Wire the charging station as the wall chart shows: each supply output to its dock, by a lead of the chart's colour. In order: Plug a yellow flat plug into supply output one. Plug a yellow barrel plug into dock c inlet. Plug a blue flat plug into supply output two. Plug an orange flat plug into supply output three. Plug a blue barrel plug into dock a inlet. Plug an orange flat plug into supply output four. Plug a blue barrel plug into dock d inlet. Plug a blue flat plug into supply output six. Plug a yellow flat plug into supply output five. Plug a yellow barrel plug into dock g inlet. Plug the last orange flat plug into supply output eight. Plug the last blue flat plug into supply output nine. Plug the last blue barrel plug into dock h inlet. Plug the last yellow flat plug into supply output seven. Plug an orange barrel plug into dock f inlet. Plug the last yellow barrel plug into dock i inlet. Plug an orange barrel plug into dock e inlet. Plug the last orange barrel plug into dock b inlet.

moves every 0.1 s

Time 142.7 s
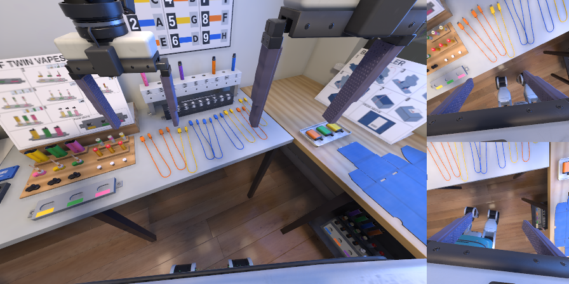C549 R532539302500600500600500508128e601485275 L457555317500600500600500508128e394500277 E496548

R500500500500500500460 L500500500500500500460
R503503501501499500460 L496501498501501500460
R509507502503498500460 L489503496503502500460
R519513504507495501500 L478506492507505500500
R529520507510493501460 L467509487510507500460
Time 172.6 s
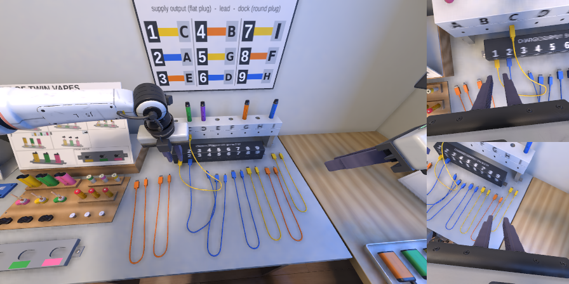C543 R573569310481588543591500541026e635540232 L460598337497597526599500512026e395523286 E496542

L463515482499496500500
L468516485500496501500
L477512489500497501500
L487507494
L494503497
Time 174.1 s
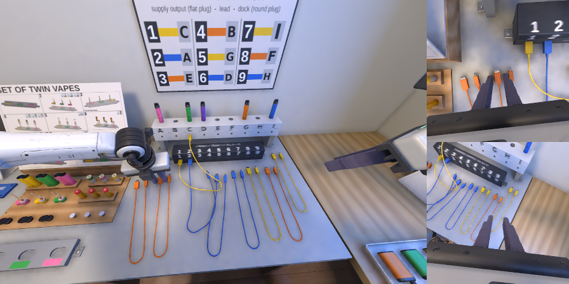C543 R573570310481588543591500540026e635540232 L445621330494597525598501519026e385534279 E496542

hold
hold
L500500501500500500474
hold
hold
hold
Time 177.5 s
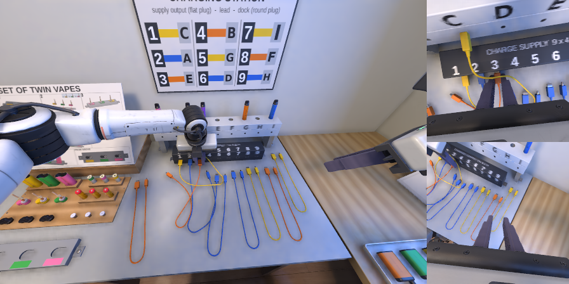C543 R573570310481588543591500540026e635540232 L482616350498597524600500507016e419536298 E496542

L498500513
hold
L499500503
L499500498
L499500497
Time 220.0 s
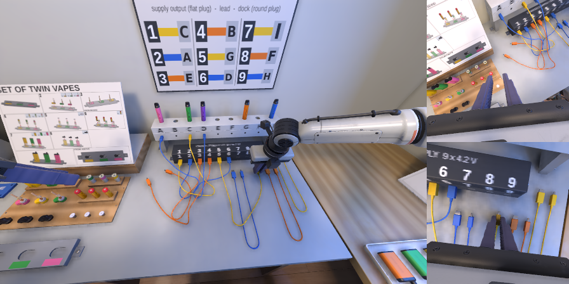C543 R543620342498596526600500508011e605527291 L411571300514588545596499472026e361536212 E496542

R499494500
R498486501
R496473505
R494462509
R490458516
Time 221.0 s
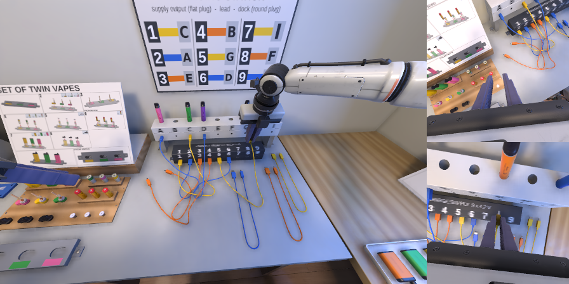C543 R533594362498597525600500508011e593517297 L411571300514588545596499472026e361536212 E496542

R496503519501501500500
R499505510
R500503504501500500500
hold
R500500501
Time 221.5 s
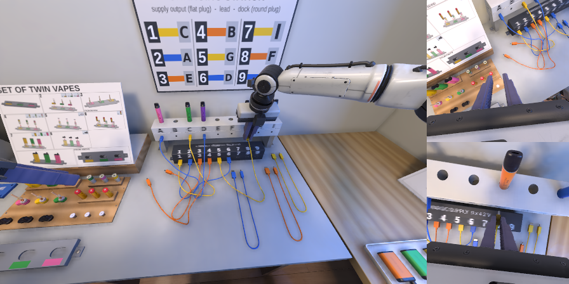C543 R532596366498597526600500507011e589519299 L411571300514588545596499472026e361536212 E496542

hold
hold
hold
R500500502
R499500505499500500500
R499501507
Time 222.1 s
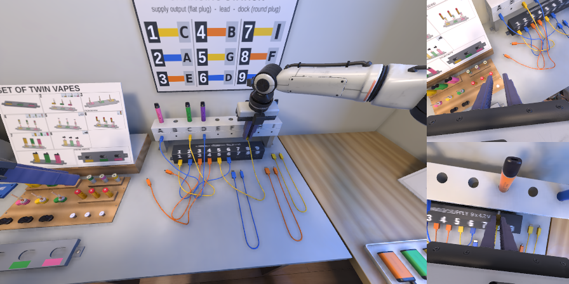C543 R532596368498597525600500507011e588519300 L411571300514588545596499472026e361536212 E496542

R499501509
R499500511
R499501513
R499501513
hold
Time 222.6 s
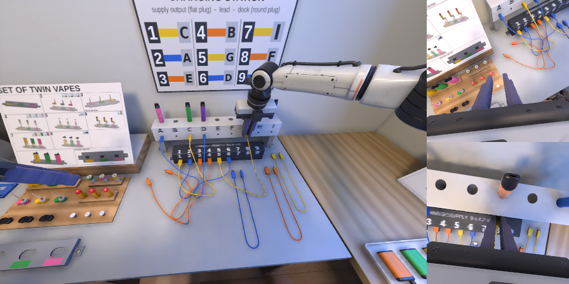C543 R532596371499597523600500507011e584521302 L411571300514588545596499472026e361536212 E496542

R500501503
R500501498
R500501497
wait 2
R500500497499500500510
hold
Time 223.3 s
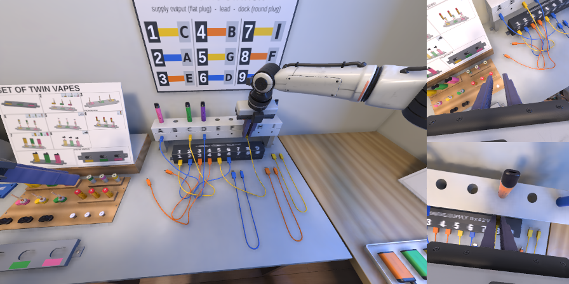C543 R532596370498597526600500507011e586520300 L411571300514588545596499472026e361536212 E496542

hold
hold
hold
hold
R500498500
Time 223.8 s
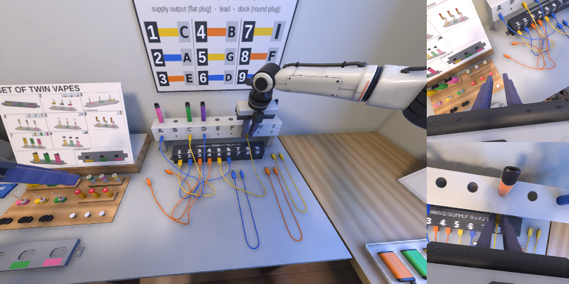C543 R532596369498597525600500507021e586520300 L411571300514588545596499472026e361536212 E496542

R500494498
R504491493
R510491485e515491491
R518496476500501500506e525491485
R525503468
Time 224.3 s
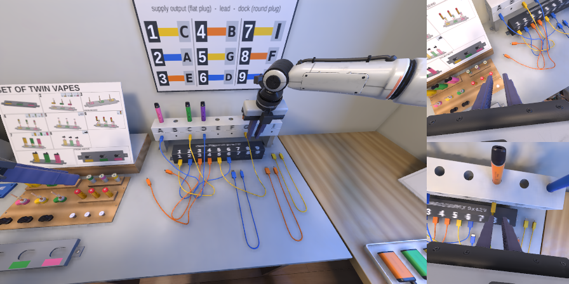C543 R538592361499597526600500506021e593517296 L411571300514588545596499472026e361536212 E496542

R528510466500501500500
R525514469
R520517474499501500500
R516520479499502500500
R513521482
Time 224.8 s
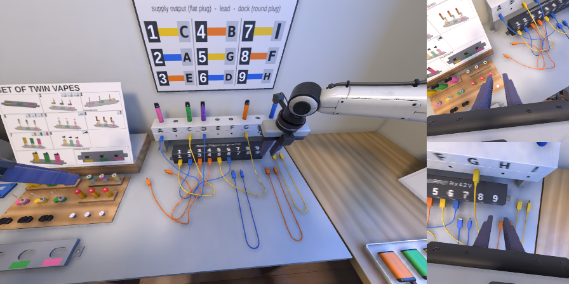C543 R550601346499597526600500504027e609520286 L411571300514588545596499472026e361536212 E496542

R511521484e510505492
R509517487
R506511491
R503507495499501500500
hold
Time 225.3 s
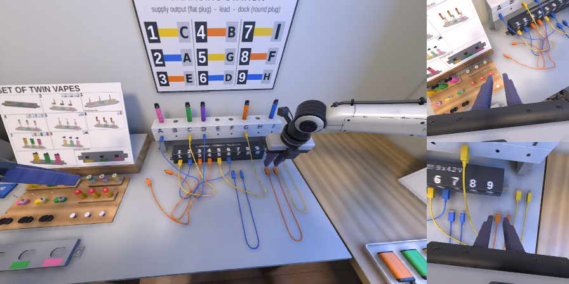C543 R553608341499597525600500503027e613523283 L411571300514588545596499472026e361536212 E496542

hold
hold
R501509500
R501518500501500500500
R501523500
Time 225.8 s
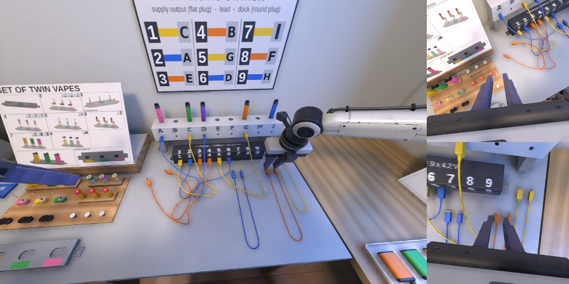C543 R553614341499597526600500503027e613525283 L411571300514588545596499472026e361536212 E496542

R501522500
R501517500
R500512500
R500506500
R500502500
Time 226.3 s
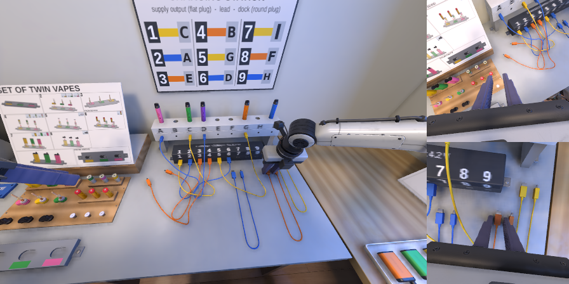C543 R554621341499597526600500503027e612528285 L411571300514588545596499472026e361536212 E496542

hold
R500500500500500500473
hold
hold
hold
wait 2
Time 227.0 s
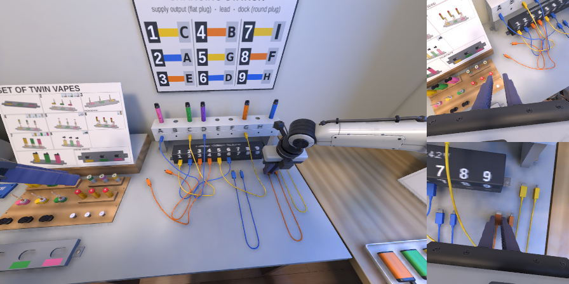C543 R554621341499597526600500503016e612528285 L411571300514588545596499472026e361536212 E496542

R498495501
R494489501
R485484503500499500500e491490507
R477483505e485489512
R471488508500498499500e479493517
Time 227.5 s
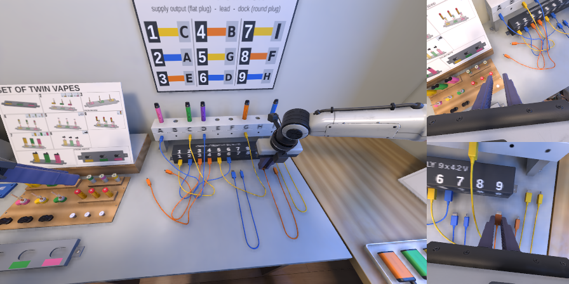C543 R546614343499597526600500504016e609524288 L411571300514588545596499472026e361536212 E496542

R468495510500497500500e474497520
R473502512
R481506512500498500500
R490507510
R496505507
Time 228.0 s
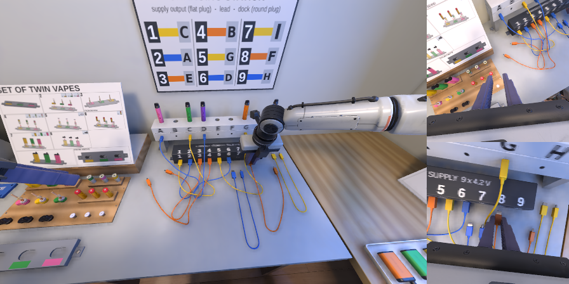C543 R535616349499597525600499508016e598525296 L411571300514588545596499472026e361536212 E496542

R499503503
hold
hold
R500500503500500501500
R500499507
R500499509
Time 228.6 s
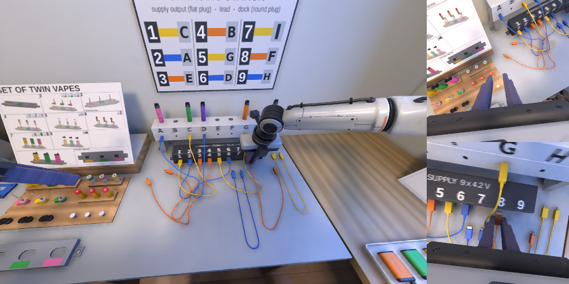C543 R535616351498597525600500508016e597526296 L411571300514588545596499472026e361536212 E496542

R499500510
R499500512
R499500514
R500500514
hold
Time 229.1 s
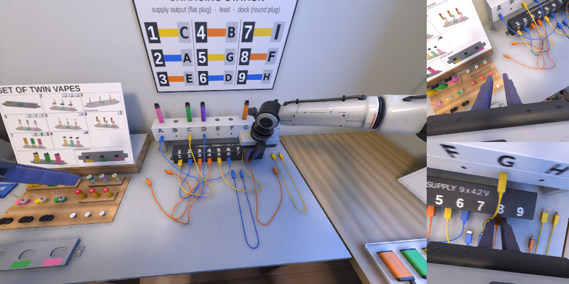C543 R535616354498597523600500508016e595527298 L411571300514588545596499472026e361536212 E496542

R501500505
R501500499
R501500498
hold
hold
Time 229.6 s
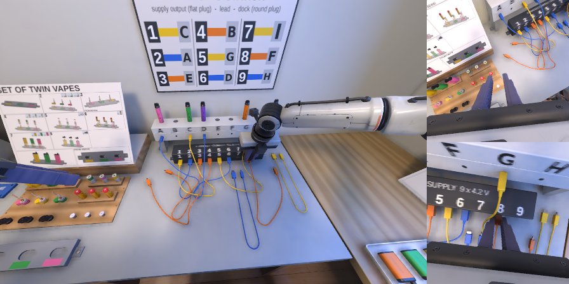C543 R535616354497597526600501508016e596527297 L411571300514588545596499472026e361536212 E496542

R500499499500500500510
hold
hold
hold
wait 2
R501498498
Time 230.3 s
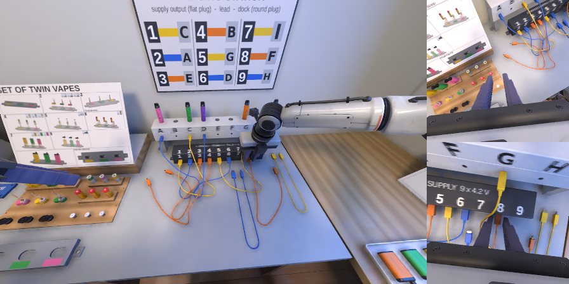C543 R535616353497597526600501508026e596527297 L411571300514588545596499472026e361536212 E496542

R501493495
R501484491e505488495
R501475485
R496473480500500500497
R488478476
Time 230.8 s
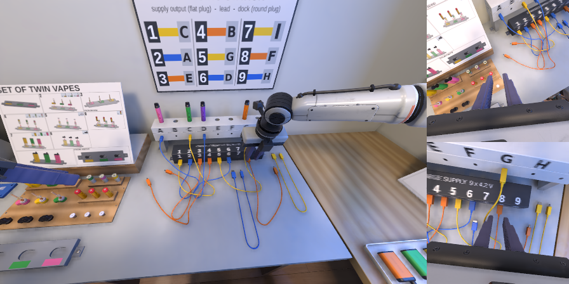C543 R534605345497596526600501508025e600521294 L411571300514588545596499472026e360536212 E496542

R480489477
R474500481
R473508486
R476512491e478501512
R480511494
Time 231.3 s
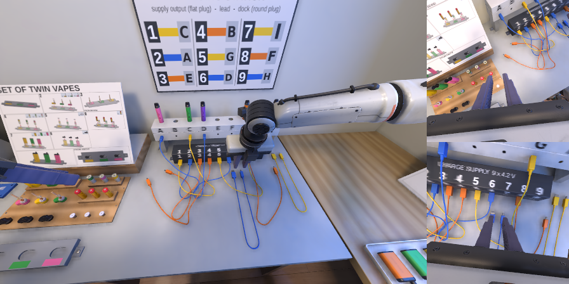C543 R521607337498597526600500508023e592519298 L411571300514588545596499472026e361536212 E496542

R486507497
R493504498
R497502499
hold
hold
hold
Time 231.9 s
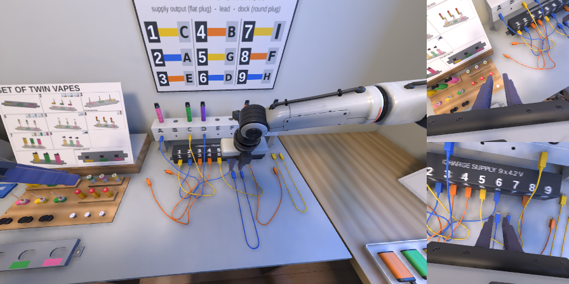C543 R518608336497597526600501508023e589520300 L411571300514588545596499472026e361536212 E496542

R501509500
R501518500500500499500
R500522500
R500522500
R501518500
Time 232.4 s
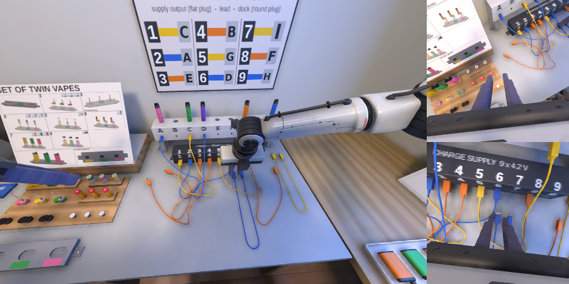C543 R518617336498597526600500508023e587525301 L411571300514588545596499472026e361536212 E496542

R500512500
R500506500
R500502500
hold
R500500500499500500477
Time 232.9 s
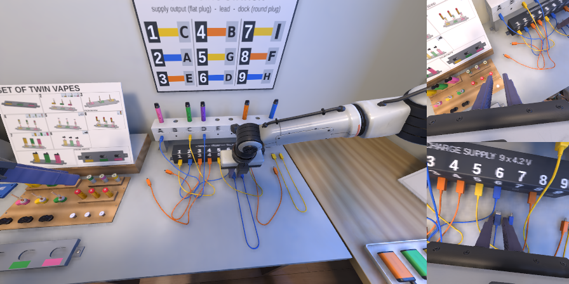C543 R518620336498597525600500508023e587527301 L411571300514588545596499472026e361536212 E496542

hold
R500501500
hold
hold
hold
R500495500e501494499
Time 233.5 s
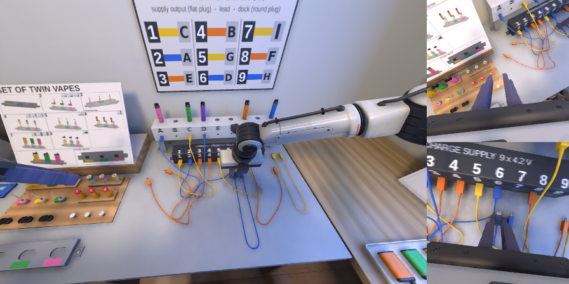C543 R518620336498597525600500508016e587526301 L411571300514588545596499472026e361536212 E496542

R502488499e501490498
R508480499
R517474499
R528474500
R537479502
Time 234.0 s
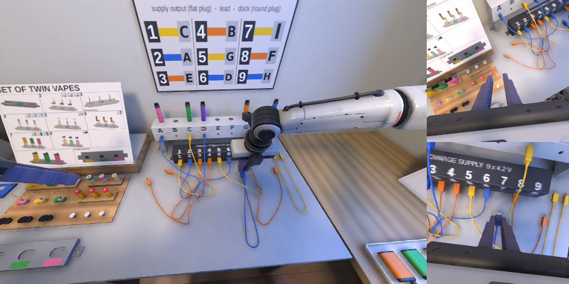C543 R528608336498597526600500508016e595521297 L411571300514588545596499472026e361536212 E496542

R541489507e531495479
R541499511
R533509517
R523516521
R513518522
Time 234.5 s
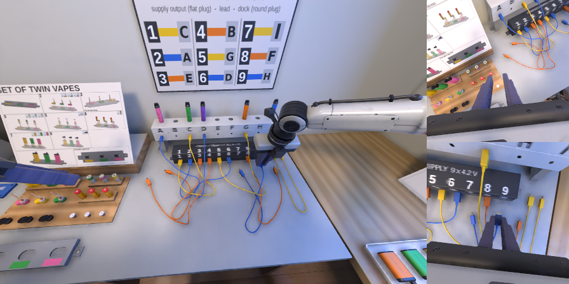C543 R545611345498597525600500508016e607523289 L411571300514588545596499472026e361536212 E496542

R505516520
R501510515
R499505509
R499502504
hold
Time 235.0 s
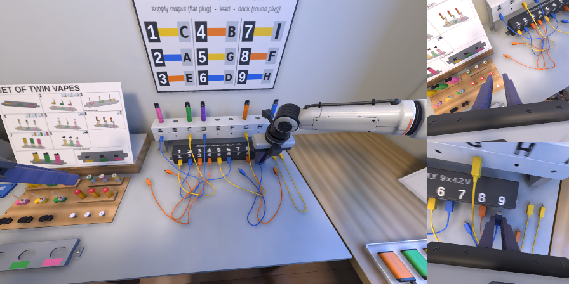C543 R545615350498597525600500508016e604526291 L411571300514588545596499472026e361536212 E496542

hold
R500500503501501500500
R500500506
R500500508
R499500510
R499500511e494498504
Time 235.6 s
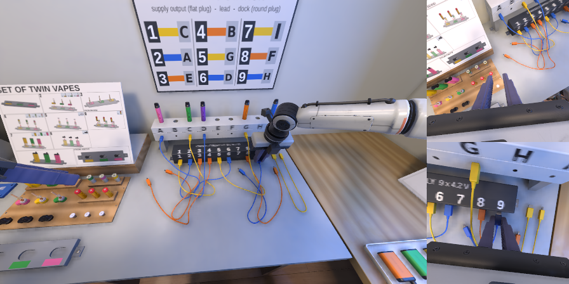C543 R545616353498597525600500507016e603526293 L411571300514588545596499472026e361536212 E496542

R500499514
R500500514
hold
R501500504
R501500499
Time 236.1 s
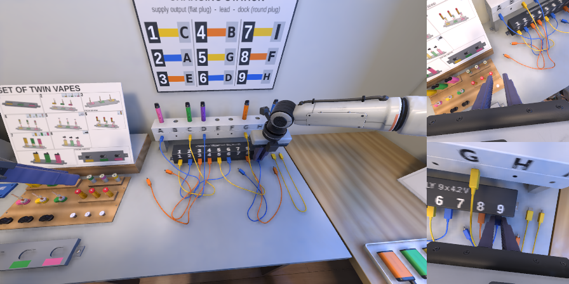C543 R545616355499597524600500507016e601526294 L411571300514588545596499472026e361536212 E496542

R501500498
hold
hold
R500499498500500500510
hold
hold
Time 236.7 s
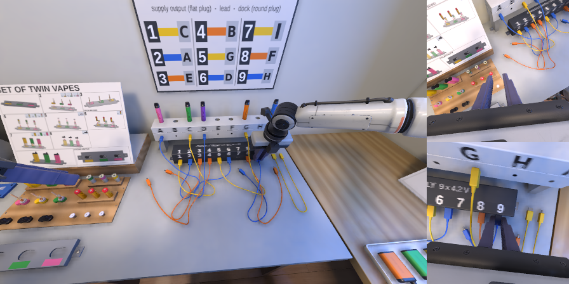C543 R545616354498596527600500507016e602526293 L411571300514588545596499472026e361536212 E496542

hold
hold
hold
R501498499
R501493496
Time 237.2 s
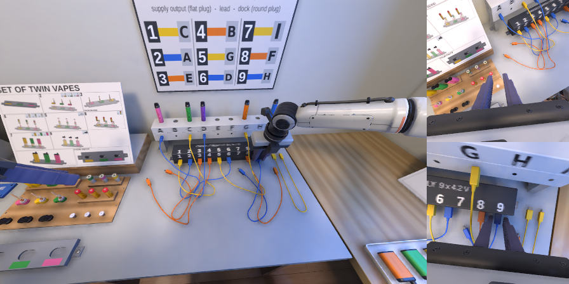C543 R545615354498596526600500507026e603526292 L411571300514588545596499472026e361536212 E496542

R498485491500498500500
R494477485499495500500
R487476480499489500495
R478479476500482500500e503488495
R472488477500478500500e497491500
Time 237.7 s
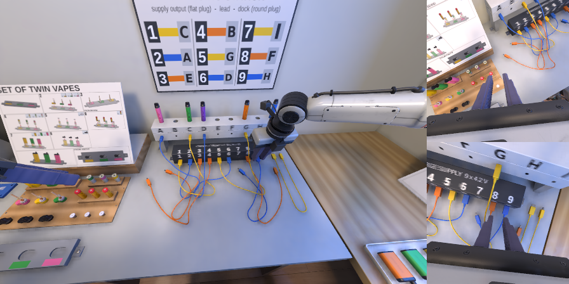C543 R540604345494596526597500524020e606521289 L411571300514588545596499472026e361536212 E496542

R471499482500477500500
R473507488499479500500
R476512492499482500500
R480513495500485500500
R487509497500490500500
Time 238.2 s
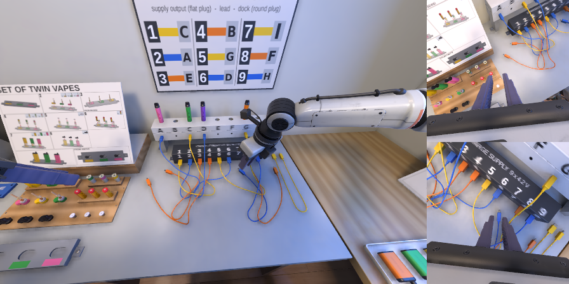C543 R526608338485597521581500558021e601522293 L411571300514588545596499472026e361536212 E496542

R493505498500495501500
R497502499500498501500
hold
hold
R501508499
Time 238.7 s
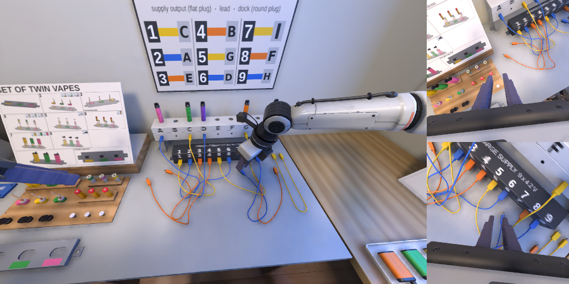C543 R524609338484597520578500562021e600523294 L411571300514588545596499472026e361536212 E496542

R502517499
R505520502e498505502
R507518504500501500500e499504501
R508513505e501506500
R507509505e503506499
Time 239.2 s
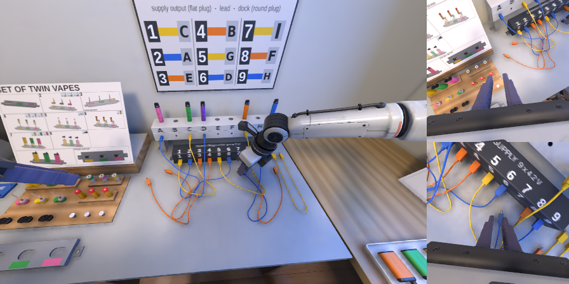C543 R527618339484597520579500561021e601526294 L411571300514588545596499472026e361536212 E496542

R504506503
R501506501
R500504500
hold
hold
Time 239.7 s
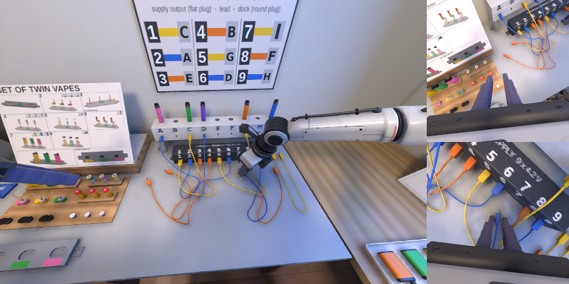C543 R528621339484597520579500561021e601528294 L411571300514588545596499472026e361536212 E496542

R500500500500500500479
hold
hold
hold
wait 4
R499494500
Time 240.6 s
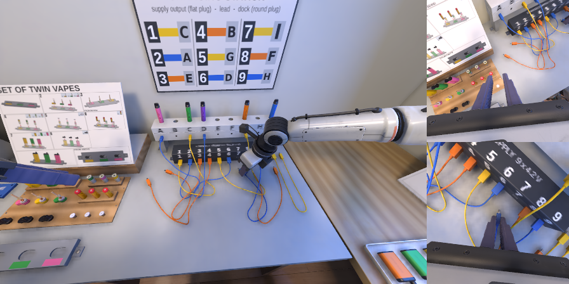C543 R528621340484597520579500561011e601528294 L411571300514588545596499472026e361536212 E496542

R498486501
R499475503500503500500
R502466505500506499500
R510461510500511500500
R519462515500517500500e505481492
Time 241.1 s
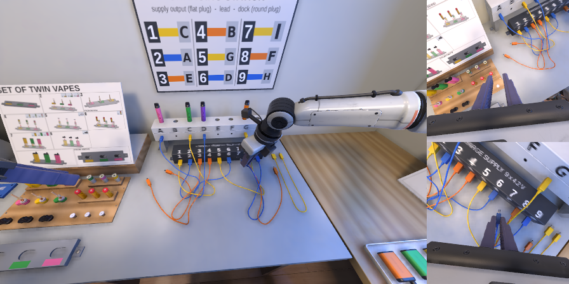C543 R530604343487597523586500550011e603520291 L411571300514588545596499472026e361536212 E496542

R527468523499520500500
R532475529499521499500 L500500500
R531483534500521499500
R527490536501519500500
R519498533501514500500
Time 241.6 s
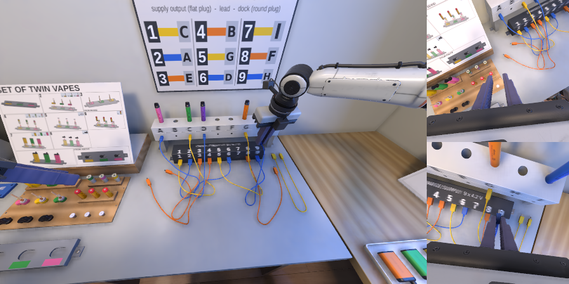C543 R545593359495597525599500517011e602518291 L411571300514588545596499472026e361536212 E496542

R511504526501510499500e488502509
R504506517501506499500e490501507
R500505510e494501504
R500503504
hold
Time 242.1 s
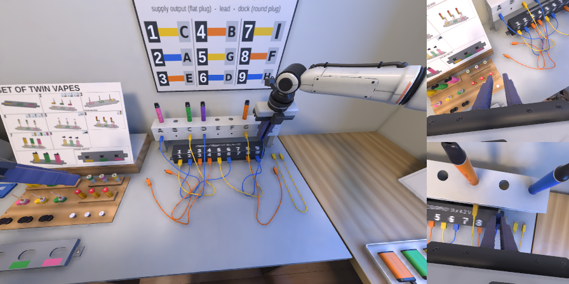C543 R547595367498597526600500507011e598519294 L411571300514588545596499472026e361536212 E496542

hold
hold
R500501502
R499501504
R499501506
R499500509
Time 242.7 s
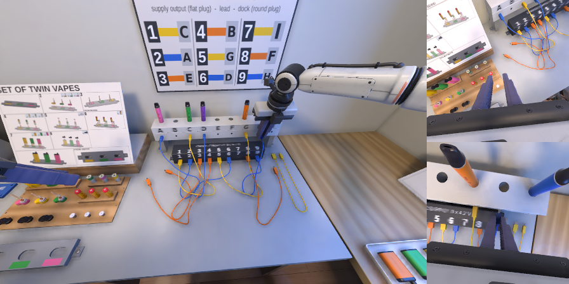C543 R547596369498597525600500507011e597519295 L411571300514588545596499472026e361536212 E496542

R499500512500500501500
R499501515
R499501514
hold
R500501505
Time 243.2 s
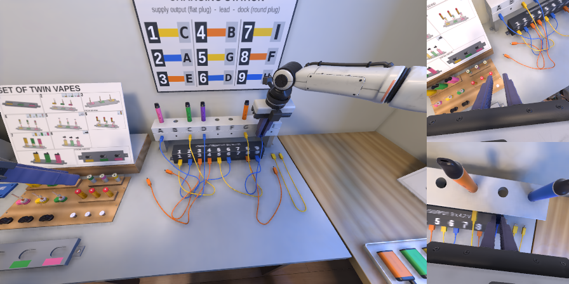C543 R547596371498597523600500507011e594520297 L411571300514588545596499472026e361536212 E496542

R500501500
R500501499502500500500
R500500499
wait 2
R500500499500500500510
hold
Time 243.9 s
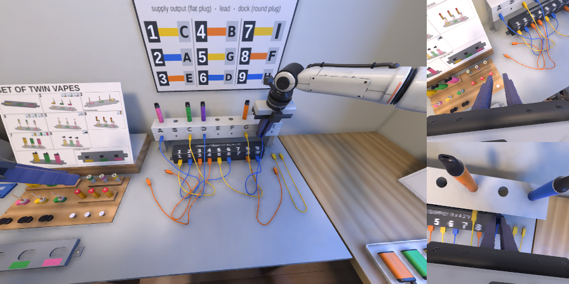C543 R547596370498597526600500507011e596520296 L411571300514588545596499472026e361536212 E496542

hold
hold
hold
hold
R500498500
R501493499
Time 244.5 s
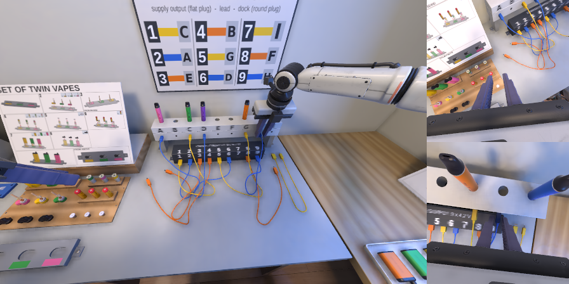C543 R547595370498597526600500507021e596520296 L411571300514588545596499472026e361536212 E496542

R506490495
R514489491500501500500
R524495488500502500506e519495486
R532504486499502500500e524499482
R531513487499502500500e523505483
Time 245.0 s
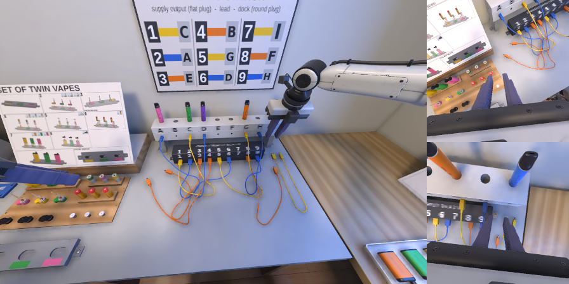C543 R559593364499597526600500504027e605518289 L411571300514588545596499472026e361536212 E496542

R524520491500502500500
R516525494500502500500
R511526496500502500500
R507522498
R505516499500501500500
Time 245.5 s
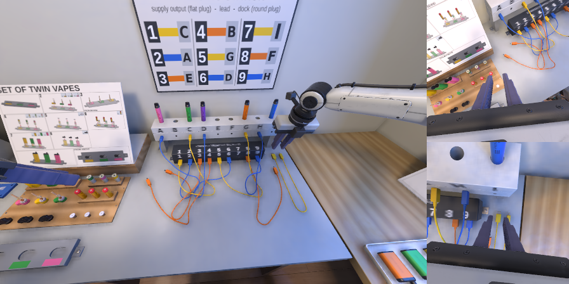C543 R566606362499597526600500501027e610524286 L411571300514588545596499472026e361536212 E496542

R503509500
hold
hold
hold
R500509500499500500500
R500519500499499500500
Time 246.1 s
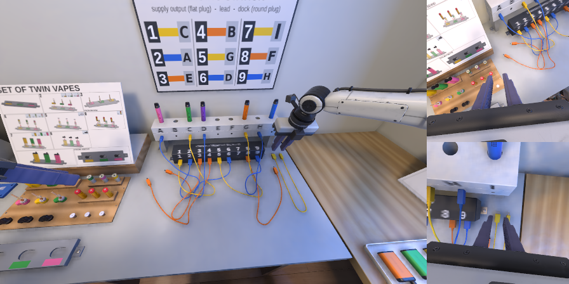C543 R567609362499597525600500501027e610525286 L411571300514588545596499472026e361536212 E496542

R500524500499499500500e495507506
R500524500e495507506
R500520499e497507504
R500513499500500500500
R500506500
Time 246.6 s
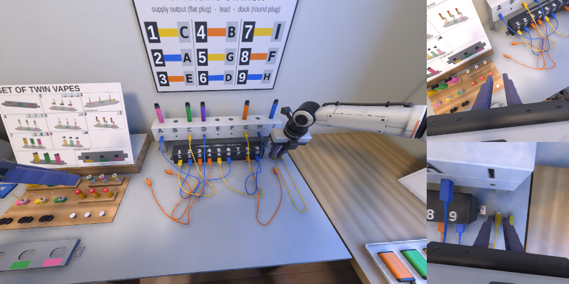C543 R567620362499597524600500502027e609529288 L411571300514588545596499472026e361536212 E496542

R500502500
hold
R500500500500500500473
hold
hold
hold
